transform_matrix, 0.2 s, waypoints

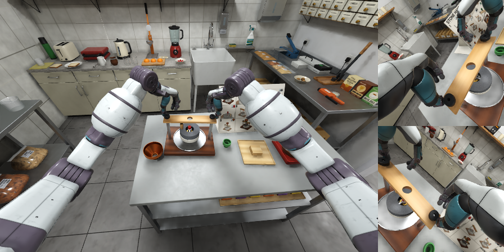R 730 -125 214, -1 0 -100, 95 32 -1, 39, tips 17 27 153, 33 87 155, 9 86 155. L 752 106 210, 0 0 -100, -85 53 1, 50, tips 7 -16 153, 34 -86 154, 9 -86 154. Base. Head 1 44. Camera 131 2 688, 72 1 -69, 1 -100 0
right matrix: -0.324 0.946 -0.007 0.730 0.946 0.324 -0.004 -0.125 -0.002 -0.008 -1.000 0.214; gripper: 0.039; thumb: 0.017 0.027 0.153; index: 0.033 0.087 0.155; middle: 0.009 0.086 0.155
left matrix: -0.528 -0.849 -0.005 0.752 -0.849 0.528 0.003 0.106 0.000 0.006 -1.000 0.210; gripper: 0.050; thumb: 0.007 -0.016 0.153; index: 0.034 -0.086 0.154; middle: 0.009 -0.086 0.154
base: 0.000 0.000 0.000
head: 0.009 0.767

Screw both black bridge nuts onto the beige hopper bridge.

right matrix: -0.322 0.947 -0.007 0.728 0.947 0.322 -0.004 -0.125 -0.002 -0.008 -1.000 0.214; gripper: 0.041; thumb: 0.022 0.025 0.154; index: 0.034 0.087 0.155
left matrix: -0.526 -0.851 0.002 0.730 -0.851 0.526 -0.003 0.088 0.002 -0.004 -1.000 0.212; gripper: 0.030; thumb: 0.023 -0.036 0.152; index: 0.034 -0.087 0.154; middle: 0.009 -0.085 0.154
